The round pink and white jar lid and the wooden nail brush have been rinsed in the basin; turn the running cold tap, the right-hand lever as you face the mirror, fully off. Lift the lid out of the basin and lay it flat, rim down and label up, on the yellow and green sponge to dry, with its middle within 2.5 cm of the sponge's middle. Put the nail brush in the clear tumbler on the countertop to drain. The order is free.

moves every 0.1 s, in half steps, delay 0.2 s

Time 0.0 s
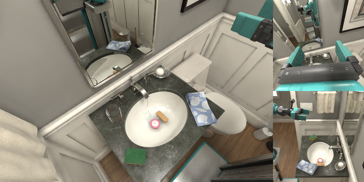C555 R564537335448509585585497552094e645496292

hold
R500502500500500500460
R488514508498500499460
R473532517498500499460
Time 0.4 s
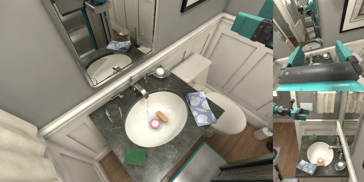C555 R564537335448509585585497552084e645496292

R447552529493496496460
R428566537484494492466
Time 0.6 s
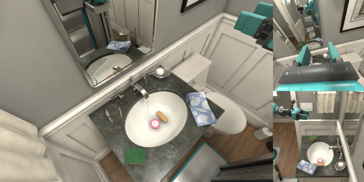C555 R563539336449510585585497552044e644496292

R426584542479492488500
R436600543476492488500
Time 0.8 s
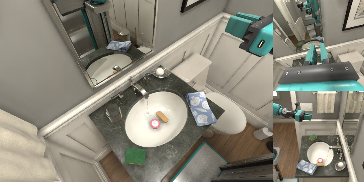C555 R556545339447514584584497554004e638496290

R456610544476492488500
R468616541479492488500
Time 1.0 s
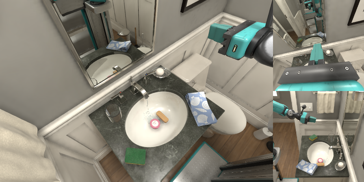C555 R549555344446523581583498556000e630497290

R480622543481492489500
R488622542481492489500
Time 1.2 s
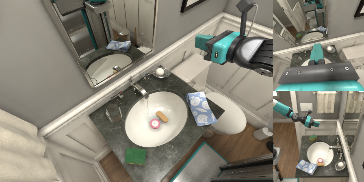C555 R544566349445531578582499558000e622499291

R493622543482494490500
R491622545483494489500
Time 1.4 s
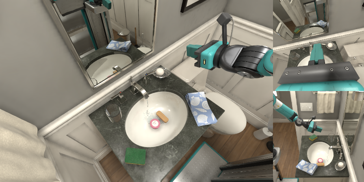C555 R542579353445538574580500560000e614501295

R489622548483494489500
R488618549486494491500
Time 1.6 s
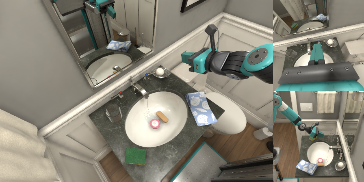C555 R541592358445545570579501562000e606504300

R480614549491496492500
R472614552495496493500
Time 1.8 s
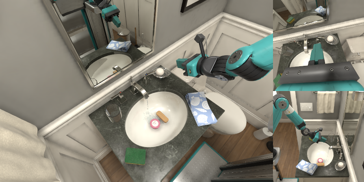C555 R540607364445552566577501563000e594513310

R468604551
R465600552
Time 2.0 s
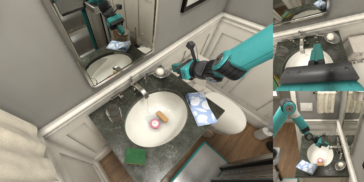C555 R538616368446554564577501564000e590517314

R470576540
R478552526
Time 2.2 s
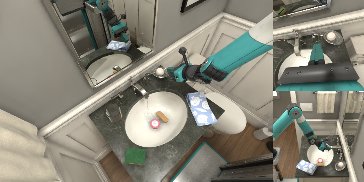C555 R534627374446555564576501565000e583526321

R489526514
R495508503
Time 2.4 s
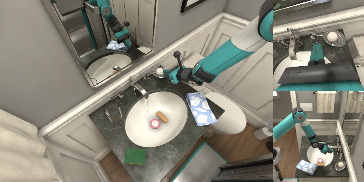C555 R531635378446555564576501565000e579534326

hold
hold
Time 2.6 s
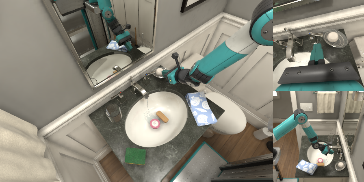C555 R531637379446555564576501565000e577537328

hold
hold
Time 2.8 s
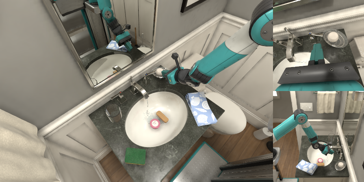C555 R530637379446555564576501565000e577537328

hold
hold
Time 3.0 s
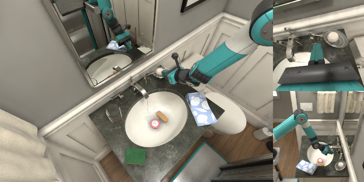C555 R530637379446555564576501565000e577537328

R490516512
R475532526
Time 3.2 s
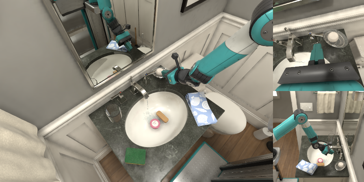C555 R530637379446555564576501565000e577537328

R463550542
R459554546
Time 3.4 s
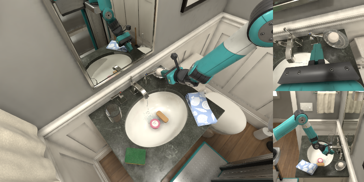C555 R529639381446555564576500565000e576539329

R466548542
R474532528
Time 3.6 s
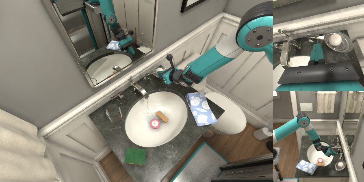C555 R525645385446555564576500565000e574544332

R487514515
R495506506
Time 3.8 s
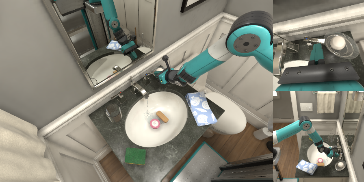C555 R521650390446555564576500565000e572552335

hold
hold
